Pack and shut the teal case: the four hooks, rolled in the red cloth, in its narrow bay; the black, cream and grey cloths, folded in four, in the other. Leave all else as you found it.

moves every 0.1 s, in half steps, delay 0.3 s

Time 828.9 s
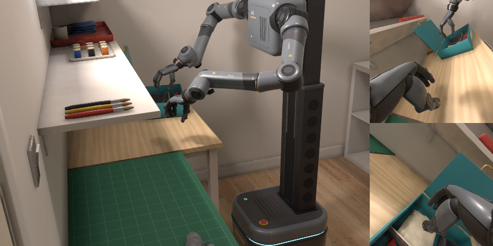C522 R463666774475597492408474471039t517519623i526575625m506575625r485575621e540585854 L483671676481597518569526432041t517482623i526425625m506425625r485424621e593619630

R526496447496486507500
R528498444496486507500
R530500445496486507500e493524488
R528498447496486507500e492522487
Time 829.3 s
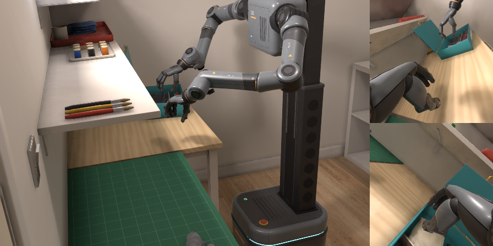C522 R468665764471595487413468462039t517519623i526575625m506575625r485575621e540589853 L483670676481597518569526432041t517482623i526425625m506425625r485424621e593619629

R526498450497488508500e493524488
R524498453497488508500e494524487
R521500458497490505500
R518502466498492503500
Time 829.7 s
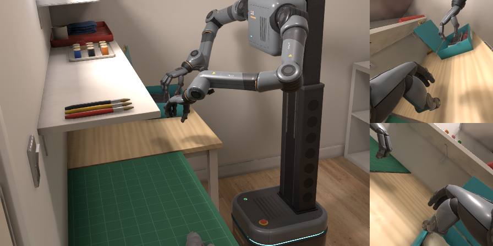C522 R475665752467593481419462455039t517519623i526575625m506575625r485575621e539595851 L483670676481597518569526432041t517482623i526425625m506425625r485424621e593619629

R512500479498494503500
R506500492
hold
hold
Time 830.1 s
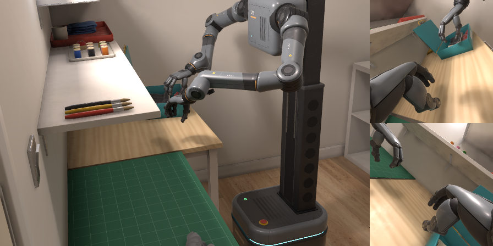C522 R479665743465591477424458450039t517519623i526575625m506575625r485575621e537600848 L483670676481597518569526432041t517482623i526425625m506425625r485424621e593619630

hold
B500500504
B501500511
B501500520
R499500497 L501500498 B501500528
